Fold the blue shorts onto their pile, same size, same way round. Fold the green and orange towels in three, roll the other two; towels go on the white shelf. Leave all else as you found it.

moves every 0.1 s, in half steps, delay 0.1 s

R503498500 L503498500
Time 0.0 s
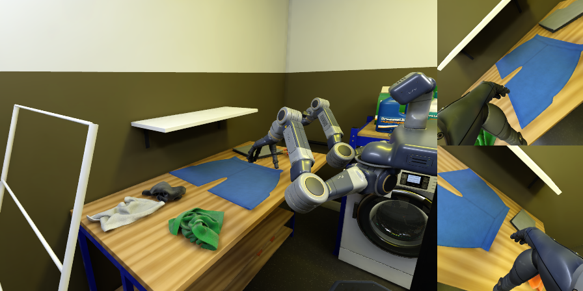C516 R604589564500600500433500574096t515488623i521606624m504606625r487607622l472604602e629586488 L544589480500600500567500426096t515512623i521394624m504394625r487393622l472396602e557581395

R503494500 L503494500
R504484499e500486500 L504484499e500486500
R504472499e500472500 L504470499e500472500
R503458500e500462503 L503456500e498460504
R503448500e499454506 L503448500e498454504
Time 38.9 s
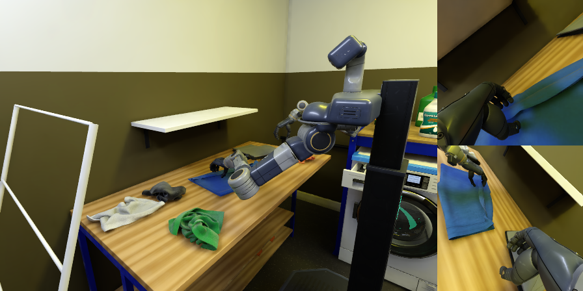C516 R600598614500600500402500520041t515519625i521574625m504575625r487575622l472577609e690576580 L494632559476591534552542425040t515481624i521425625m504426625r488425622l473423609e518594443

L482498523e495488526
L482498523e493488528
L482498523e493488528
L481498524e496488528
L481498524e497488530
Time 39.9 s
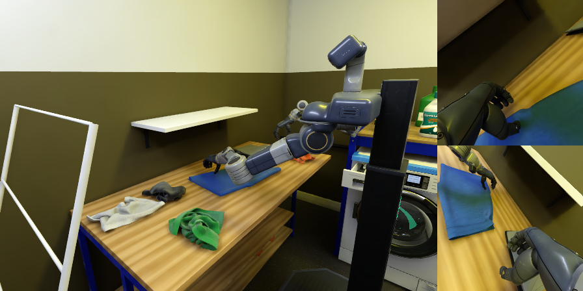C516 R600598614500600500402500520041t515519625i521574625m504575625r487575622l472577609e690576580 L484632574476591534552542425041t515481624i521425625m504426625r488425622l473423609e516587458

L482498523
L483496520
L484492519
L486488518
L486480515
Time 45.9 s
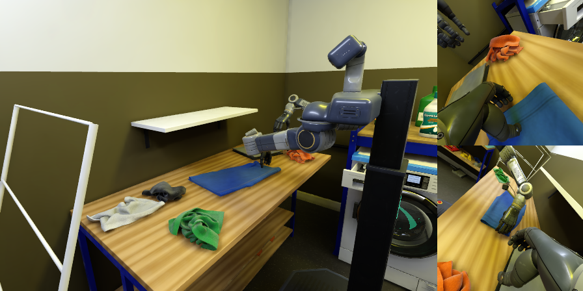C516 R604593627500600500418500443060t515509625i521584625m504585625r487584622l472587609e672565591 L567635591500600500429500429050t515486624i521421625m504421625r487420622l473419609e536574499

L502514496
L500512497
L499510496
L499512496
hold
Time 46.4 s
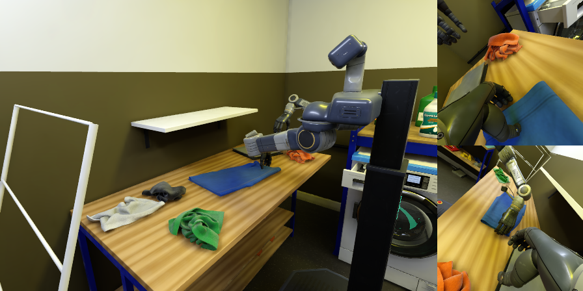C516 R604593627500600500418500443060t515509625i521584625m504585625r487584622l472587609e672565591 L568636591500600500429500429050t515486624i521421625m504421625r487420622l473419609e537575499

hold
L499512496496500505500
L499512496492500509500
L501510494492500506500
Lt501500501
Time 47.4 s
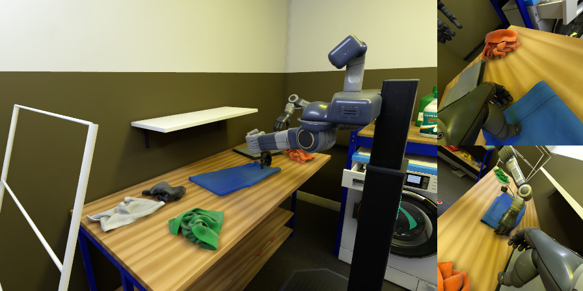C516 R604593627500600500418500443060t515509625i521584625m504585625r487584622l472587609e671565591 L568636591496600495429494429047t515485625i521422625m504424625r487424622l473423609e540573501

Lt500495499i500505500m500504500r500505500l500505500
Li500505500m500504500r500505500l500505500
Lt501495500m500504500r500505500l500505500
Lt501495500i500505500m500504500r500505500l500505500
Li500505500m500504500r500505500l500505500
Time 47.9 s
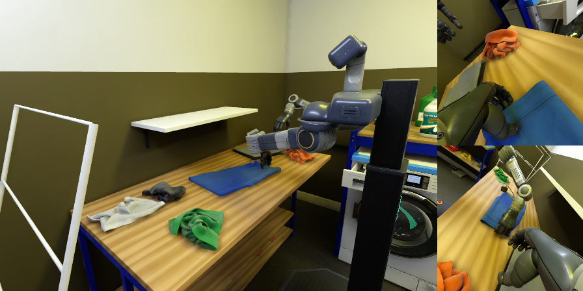C516 R604593627500600500418500443060t515509625i521584625m504585625r487584622l472587609e671565591 L568636591496600495429494429042t514483625i521423626m504430625r488432622l473430609e540573501

Lt501494500i500505500m500504500r500505500l500505500
Lt500499500i500506500m500505500r500505500l500505500
Lm500505500r500505500l500505500
Li500507500m500505500r500505500l500505500
Lm500505500r500506500l500505500
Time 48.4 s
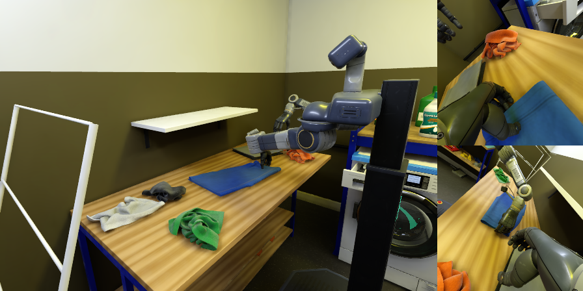C516 R604593627500600500418500443060t515509625i521584625m504585625r487584622l472587609e671565591 L568636591496600495429494429038t514484625i521426626m504436626r487439622l472438609e540573501

Li500507500m500505500r500506500l500505500
Li500508500m500506500r500506500l500505500
Li500509499m500506499r500506499l500505500
Li500510499m500507499r500506499l500505500
Li500509499m500506499r500506500l500505500
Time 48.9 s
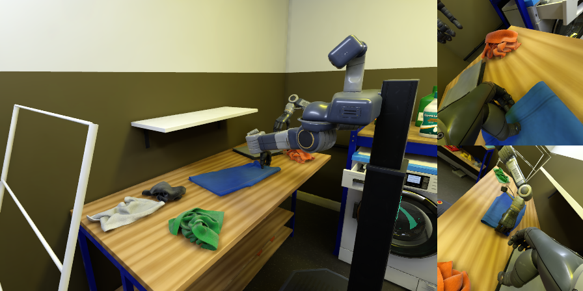C516 R604593627500600500418500443060t515509625i521584625m504585625r487584622l472587609e671565591 L568636591496600495429494429029t514484625i521435626m504444626r487448622l472446609e540573501

Lt501498500i500507500m500506500r500505500l500505500
Li500506500m500506500
Li500506500m500506500
Li500507499m500505499
Li500507499
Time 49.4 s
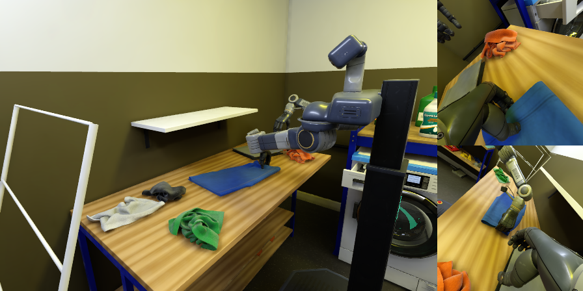C516 R604593627500600500418500443060t515509625i521584625m504585625r487584622l472587609e671565591 L568637591495600495429493430020t514483625i521445626m504452626r487452622l472451609e540573502

Li500506500
Li500505499
Lt501495500
Lt502475496i499507497m501505498
Lt504459487i498515492m501509495
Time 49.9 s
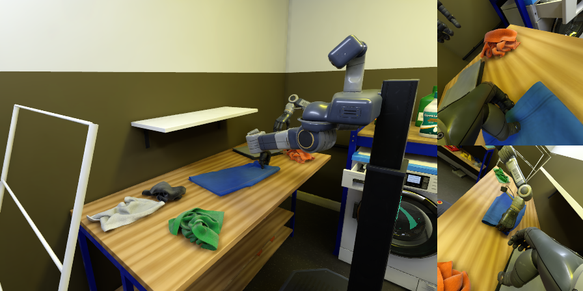C516 R604593627500600500418500443060t515509625i521584625m504585625r487584622l472587609e671565591 L567637591495600494429492430013t514480625i521452624m504454625r487453622l472451609e540573502

Lt506448477i497522488m501512493
hold
Li497521488
Lt506456477i497522487
Lt506455477
hold
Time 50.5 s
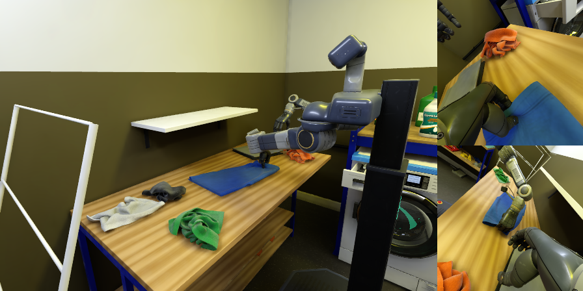C516 R604593627500600500418500443060t515509625i521584625m504585625r487584622l472587609e671565591 L567637591495600495429493430002t515470624i521454624m505453626r487452622l472451609e540573502

hold
L498500491502500499500i497523487m501513492
L494488489e484492492
L490472487502500499500t506456477e479484488
L488458487503500498500t506456477e476482488
L487450482
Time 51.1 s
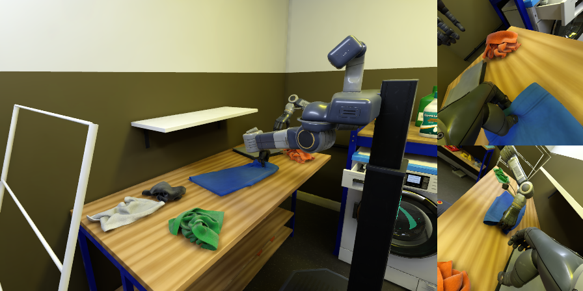C516 R604593627500600500418500443060t515509625i521584625m504585625r487584622l472587609e672565591 L565631589496600496429494430001t515469624i521452625m504453626r487452622l472451609e535570499

L483448480503500498500
L480450480502500496500
L479452478502500496500
L481452477504500495500
L478454474505502496500
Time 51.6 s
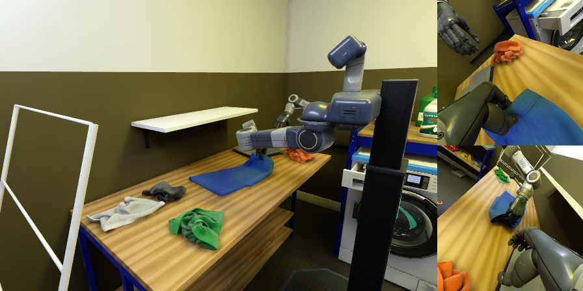C516 R604593627500600500418500443060t515509625i521584625m504585625r487584622l472587609e672565591 L560618584499600499429499430001t515469624i521452625m504453626r487452622l472451609e526566492

L475454473505502496500e474482475
L473454473505500494500
L471456471505500494500
L471458471504502495500
L470462470504502495500
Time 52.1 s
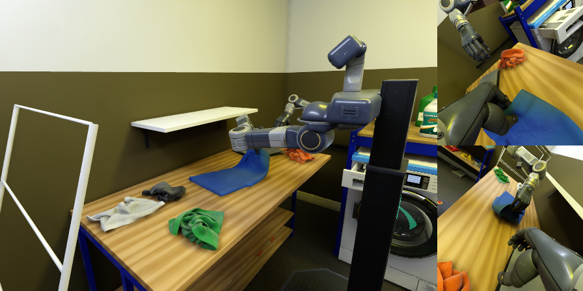C516 R604593627500600500418500443060t515509625i521584625m504585625r487584622l472587609e672565591 L553606577504600504428505431001t515468624i521452625m504453626r487452622l472451609e519563483

L472464469505500496500
L469468468505500496500
L468470467505502494500e482496469
L467472465505502494500
L465474463505500494500
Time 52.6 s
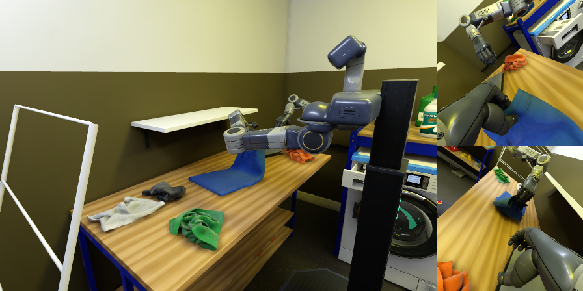C516 R604593627500600500418500443060t515509625i521584625m504585625r487584622l472587609e672565591 L544598569509599509428512432001t515468624i521452625m504453626r487452622l472451609e513563473

L465476463505500494500
L464478462504502495500
L465480463504502495500
L466482468505502496500e491500472
L471488471503500498500e492496476
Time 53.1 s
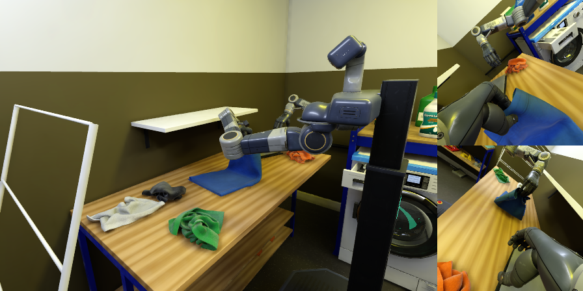C516 R604593627500600500418500443060t515509625i521584625m504585625r487584622l472587609e672565591 L534592560514598513428519433001t515468624i521452625m504453626r487452622l472451609e509564464

L481492477502500496500
L490496487
hold
hold
hold
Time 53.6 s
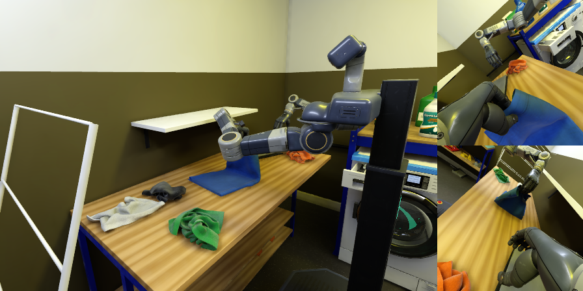C516 R604593627500600500418500443060t515509625i521584625m504585625r487584622l472587609e672565591 L532591558516598514428521434001t515468624i521452625m504453626r487452622l472451609e509565461

hold
hold
hold
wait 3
L493498488502500499500
L484498482503500498500
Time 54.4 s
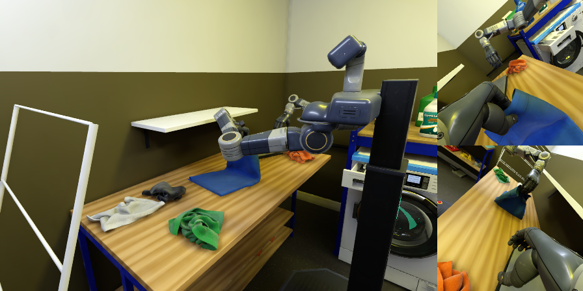C516 R604593627500600500418500443060t515509625i521584625m504585625r487584622l472587609e672565591 L532591558516598514428521434001t515468624i521452625m504453626r487452622l472451609e509565460

L475500473506500495500
L469502468505500494500
L467502465507500492500
L464502465507500492500e499514471
L464506462507500492500e499514471
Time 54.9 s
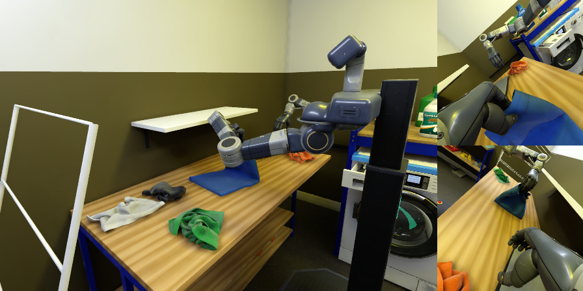C516 R604593627500600500418500443060t515509625i521584625m504585625r487584622l472587609e672565591 L524592551521596519430529435001t515468624i521452625m504453626r487452622l472451609e508570453

L465506463507500492500e501518474
L467506465507500492500e503518478
L465508466507500492500e503514480
L465512466507500492500
L468514467507500492500
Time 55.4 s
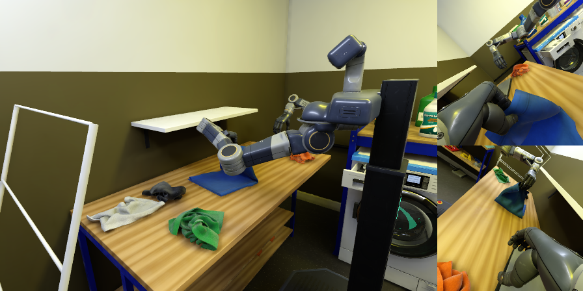C516 R604593627500600500418500443060t515509625i521584625m504585625r487584622l472587609e672565591 L514594542528592526432538437000t516467624i521451625m504453626r487452622l472451609e509575445

L468518467507500492500
L468522467508500494500
L469526468506500495500
L470528470505500494500
L470530470507500492500e504510495
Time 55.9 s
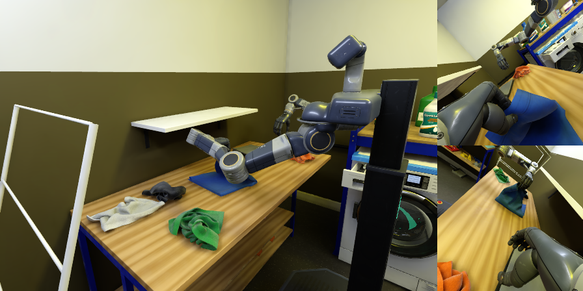C516 R604593627500600500418500443060t515509625i521584625m504585625r487584622l472587609e672565591 L505600534534588532435547440000t516467623i521451625m504453626r487452622l472451609e511581442

L470532470507500492500
L474532472505500494500
L477532475505500494500
L477534475507500492500
L478536477508500494500
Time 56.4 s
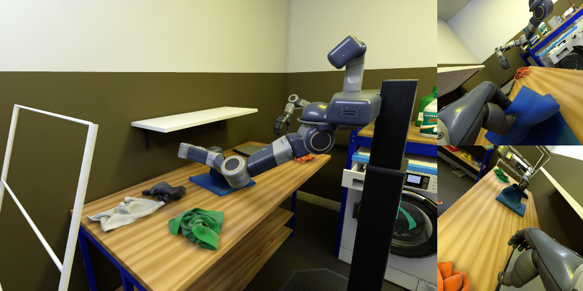C516 R604593627500600500418500443060t515509625i521584625m504585625r487584622l472587609e672565591 L498609527541584537439555443000t516467623i521451625m504452626r487452622l472451609e512584442

L479538478506500495500
L480538480505500494500
L483538480505500494500
L485536484505500494500
L488530487
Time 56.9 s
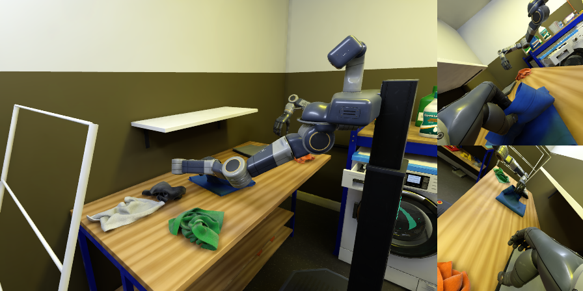C516 R604593627500600500418500443060t515509625i521584625m504585625r487584622l472587609e672565591 L492620521546578542443562447000t516467623i521450625m504452626r487452622l472451609e513585448

L493520490503500498500
L498510494i496527485
hold
hold
hold
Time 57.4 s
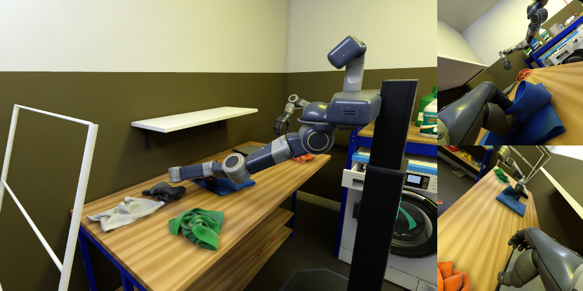C516 R604593627500600500418500443060t515509625i521584625m504585625r487584622l472587609e672565591 L490624520547576544444564448000t516467623i522450625m504452626r487453622l472451609e513584452

hold
hold
L503498498
hold
L503498498
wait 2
L500500497
L498502494498500501500
L494506489498500504500
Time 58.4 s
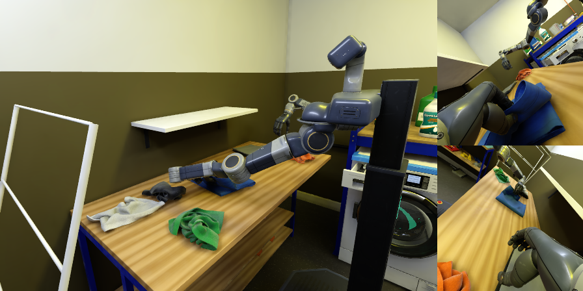C516 R604593627500600500418500443060t515509625i521584625m504585625r487584622l472587609e672565591 L490625520547577543444564448000t516467623i522450625m504452626r487453622l472451609e513584453

L492508486498500504500
L492508486497500502500
L492508486498500504500
L497504490498500504500
L501498494498500501500
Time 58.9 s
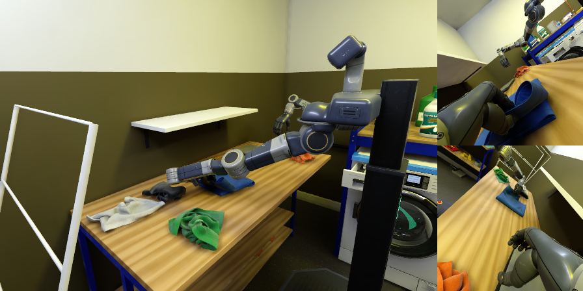C516 R604593627500600500418500443060t515509625i521584625m504585625r487584622l472587609e672565591 L487627517545579542442561446000t516467623i522451625m504452626r487453622l472451609e512582455

hold
hold
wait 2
L505498496
hold
L505498496
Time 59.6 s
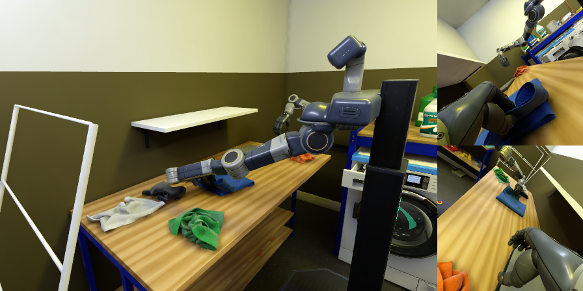C516 R604593627500600500418500443060t515509625i521584625m504585625r487584622l472587609e672565591 L487627517545579541442561446000t516467623i522451625m504452626r487453622l472451609e512582455

hold
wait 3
Lt505460479i496525487m502512492r500499500l500499500
Lt502474490i498510495m501499497r499490501l498492501
Lt500502500i500486501m500483500r498476502l498476502
Lt499520501i500474500m500471499r500472500l500474501
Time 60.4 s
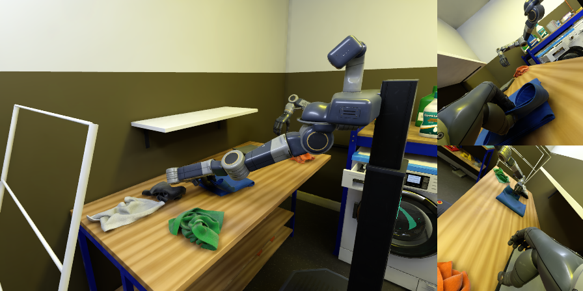C516 R604593627500600500418500443060t515509625i521584625m504585625r487584622l472587609e672565591 L487627517545579541442561446002t516465623i521448626m504448626r486446622l471446610e512582455

Lt499525501i500476499m501475499r501482499l503478498
Lt499518500i499482498m501485499r502490498
Lt500505500i500493499l501494499
Li500498500m500499500
Lr500499500
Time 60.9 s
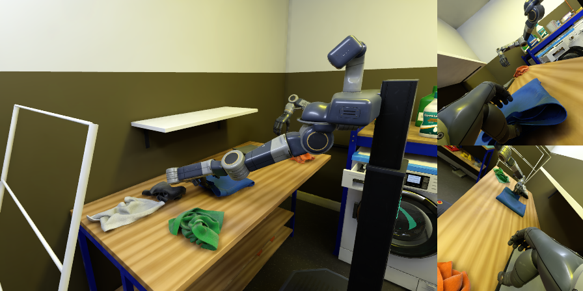C516 R604593627500600500418500443060t515509625i521584625m504585625r487584622l472587609e672565591 L487627517545579541442561446052t515487624i521420625m504420625r488421621l472418609e512582455

Lt500499500m500501500
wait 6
L500498493495498504500
L498498487492494509500
L496496481488492511500e498508437
L491496474484490515500e498500440
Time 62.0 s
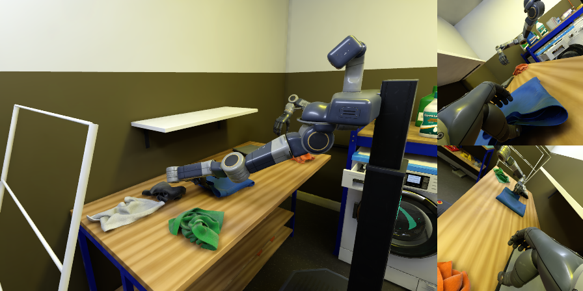C516 R604593627500600500418500443060t515509625i521584625m504585625r487584622l472587609e672565591 L486627515540583539441556442051t515486624i521421625m504421625r488420621l472418609e512584445

L489496471483488517500e497498442
L486498468481488519500
L479496461482484516500
L474490455482480513500
L477486455482478513500
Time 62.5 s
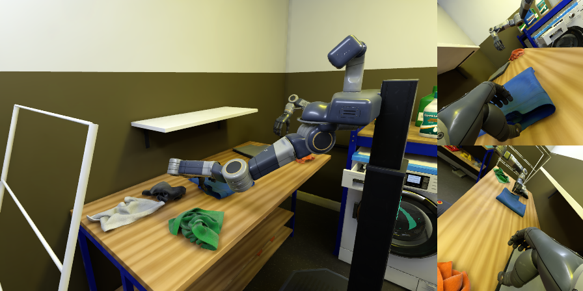C516 R604593627500600500418500443060t515509625i521584625m504585625r487584622l472587609e672565591 L481627506522594527443535426051t515486624i521421625m504421625r488420621l472418609e513583429

L484482462481478511500
L500474473486476508500
L511464482491472504500e516492444
L518454484491470502500e517488445
L520444483493470500500e515482449
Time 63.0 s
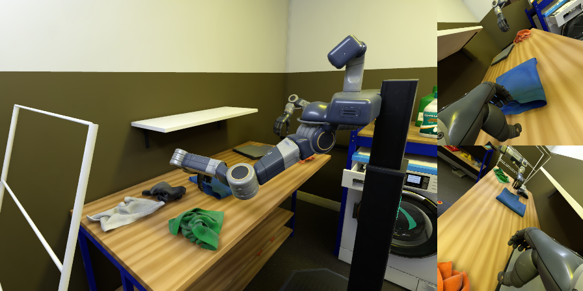C516 R604593627500600500418500443060t515509625i521584625m504585625r487584622l472587609e672565591 L479620498509598517460519410051t515486624i521421625m504421625r488420621l472418609e517580413

L521440482491472502500
L521440482491472502500
L520444483493470500500
L521452485493470500500
L523460488493470500500e514470465
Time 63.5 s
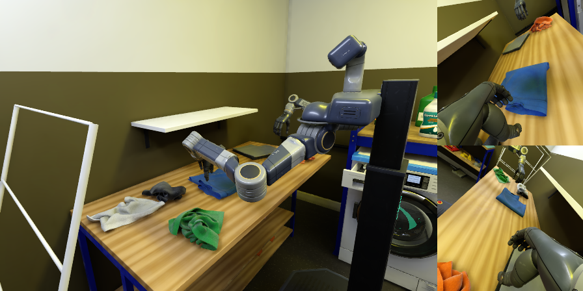C516 R604593627500600500418500443060t515509625i521584625m504585625r487584622l472587609e671565591 L484605493503599511487511401051t515486624i521421625m504421625r488420621l472418609e521574401

L526466491494470499500e511470472
L527468493496470498500e513474473
L531470495496470498500e511472477
L533472498493470498500e505466484
L536474501493470498500e502462489
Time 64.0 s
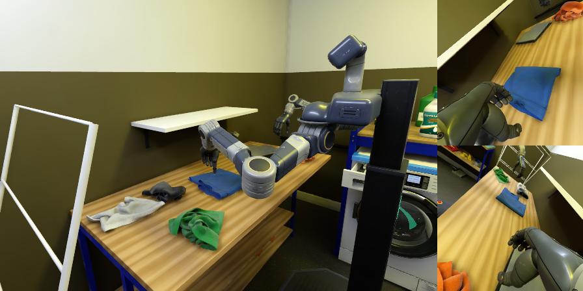C516 R604593627500600500418500443060t515509625i521584625m504585625r487584622l472587609e671565591 L491596491501600506516506402051t515486624i521421625m504421625r488420621l472418609e524565393

L537478503496472498500e503460488
L534482502496476498500e501466492
L526488501496480498500e497474500
L518492501497484500500
L511496502
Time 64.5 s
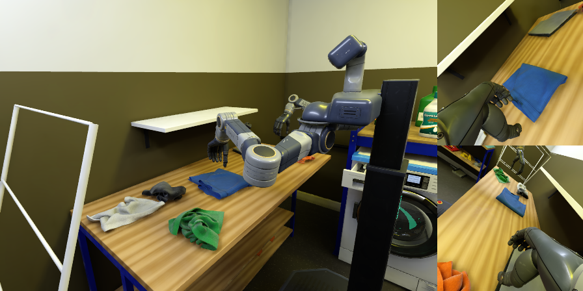C516 R604593627500600500418500443060t515509625i521584625m504585625r487584622l472587609e671565591 L499591492502600502539501408051t515486624i521421625m504421625r488420621l472418609e524557391

hold
hold
hold
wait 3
L499500498
hold
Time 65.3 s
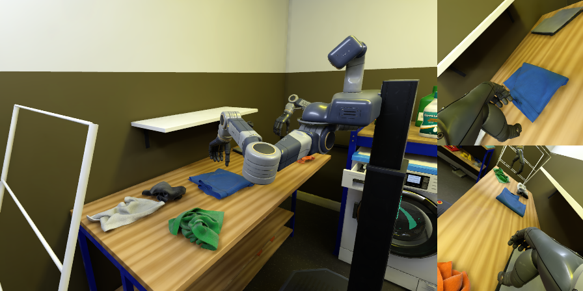C516 R604593627500600500418500443060t515509625i521584625m504585625r487584622l472587609e671565591 L500591492502600502540501409051t515486624i521421625m504421625r488420621l472418609e524556392

hold
hold
R490500487t500499500i500502500m500501500r500502500l500502500
R478500477498498501500e496500501
R463500467
R453502457
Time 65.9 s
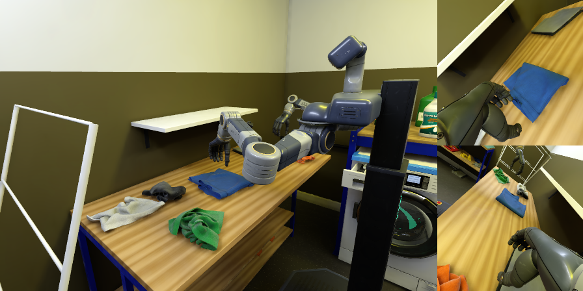C516 R601593624500600500418499442062t515508625i521586625m504585625r487586622l472589609e671566591 L500591492502600502540501408051t515486624i521421625m504421625r488420621l472418609e524556392

R446506450498498501500
R445506449
R445506449500498503500e480510503
R444508447e478506504
R445510449500498503500e472510503
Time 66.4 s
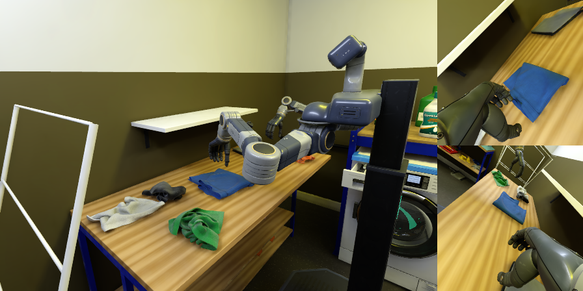C516 R585595611499600499419498441062t515508625i521586625m504585625r487586622l472589609e665569592 L500591492502600502540501408051t515486624i521421625m504421625r488420621l472418609e524556392

R445510449498496501500e470510503
R445512449498496501500
R445512449
R445512449500498503500
R446512450500498503500e463508500
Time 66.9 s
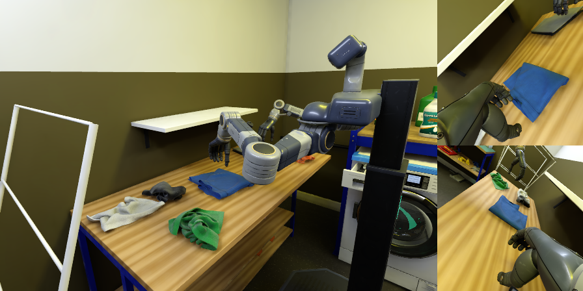C516 R569598597498600498421497439062t515508625i521586625m504585625r487586622l472589609e656573593 L500591492502600502540501408051t515486624i521421625m504421625r488420621l472418609e524556392

R446514450500498503500e463504500
R446514450500498503500e460506500
R446514450498498501500e456508498
R446514450497498502500e455506496
R443516450498498504500
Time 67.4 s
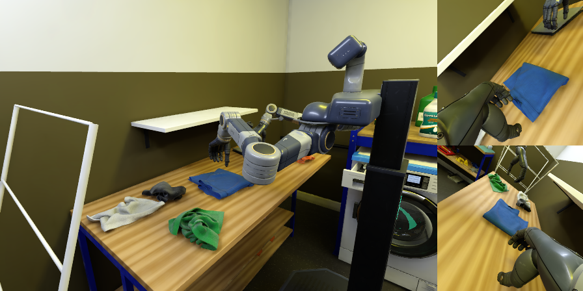C516 R553602583497600497422495437062t515508625i521586625m504585625r487586622l472589609e645574592 L500591492502600502540501408051t515486624i521421625m504421625r488420621l472418609e524556392

R443518450498498504500
R445518449498498504500
R445518449498498504500e449506488
R443520450498498504500e448502486
R443522450498498504500e448504484
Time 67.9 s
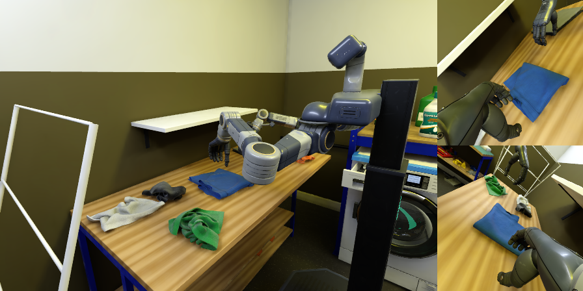C516 R536608569494600494424492436062t515508625i521586625m504585625r487586622l472589609e631576589 L500591492502600502540501408051t515486624i521421625m504421625r488420621l472418609e524556392

R447526452498498504500
R449528455498496504500
R453530457
R457534459498498504500
R465540466
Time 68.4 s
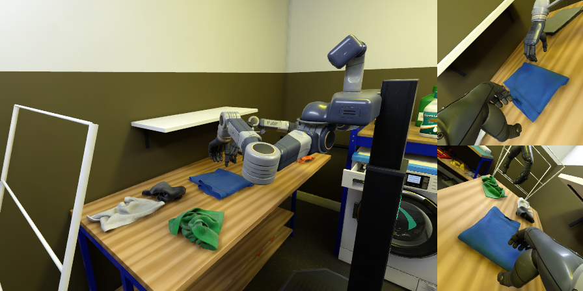C516 R521616557492599492426489434062t515508625i521586625m504585625r487586622l472589609e618579583 L500591492502600502540501408051t515486624i521421625m504421625r488420621l472418609e524556392

R473544473e473512480
R480540480
R488530487
R497516492
R500504497
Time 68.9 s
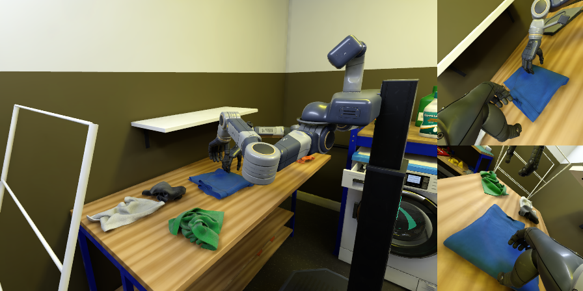C516 R514626551491599492426488434062t515508625i521586625m504585625r487586622l472589609e613583579 L500591492502600502540501408051t515486624i521421625m504421625r488420621l472418609e524556392

hold
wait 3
R504498502
R505498504
hold
hold
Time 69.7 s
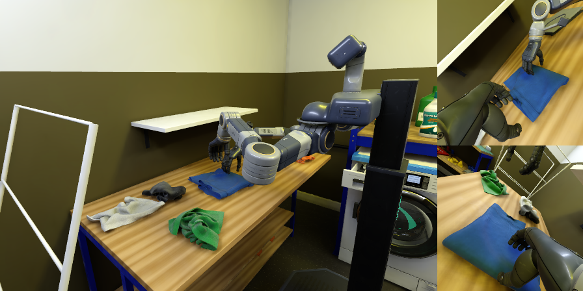C516 R515626551491599492426488434062t515508625i521586625m504585625r487586622l472589609e613583579 L500591492502600502540501408051t515486624i521421625m504421625r488420621l472418609e524556392

hold
R503502500
R503506500
R504512499
R504516499
R503518500
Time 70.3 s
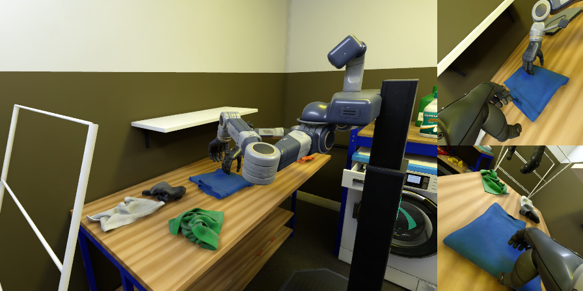C516 R515629551491599492426488434062t515508625i521586625m504585625r487586622l472589609e614584578 L500591492502600502540501408051t515486624i521421625m504421625r488420621l472418609e524556392

R502518499
R503518500
R503518500
R503518500
R503516500
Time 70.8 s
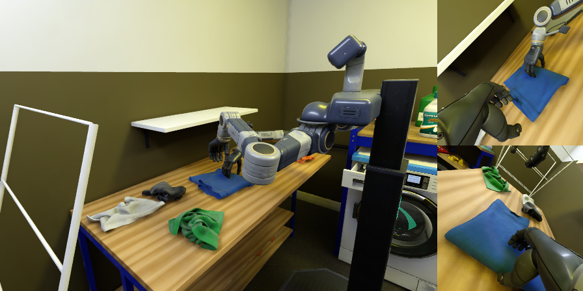C516 R515634551491599492426488434063t515508625i521586625m504585625r487586622l472589609e614587577 L500591492502600502540501408051t515486624i521421625m504421625r488420621l472418609e524556392

R503512500
R503510500
hold
Rm500501500
hold
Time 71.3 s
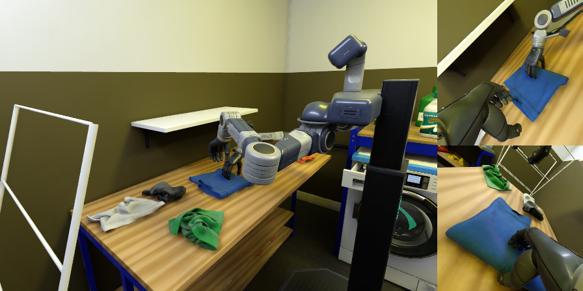C516 R515636551491599492426488434063t515508624i521586625m504586625r487586622l472589609e614587577 L500591492502600502540501408051t515486624i521421625m504421625r488420621l472418609e524556392

hold
Rt500504500i500496500m500496500r500496500l500497500 L503498500
Rt500505500m500495500r500495500
Ri500495500m500495500r500495500l500496500
Ri500495500m500495500r500495500l500496500
Ri500495500m500495500r500495500l500496500
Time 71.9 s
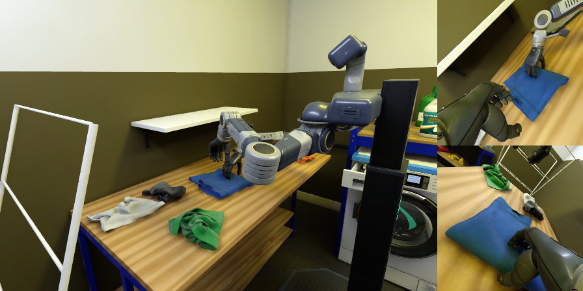C516 R515636551491599492426488434058t515508624i521581625m504582625r487580622l472583610e613587577 L500591492502600502540501408051t515486624i521421625m504421625r488420621l472418609e524556392

Rt500505500i500495500m500495500r500495500l500497500
Rt500501500i500495500m500495500r500495500l500497500
Ri500495500m500495500r500495500l500496500
Ri500495500m500495500r500495500
Ri500494500m500494500r500495500l500496500
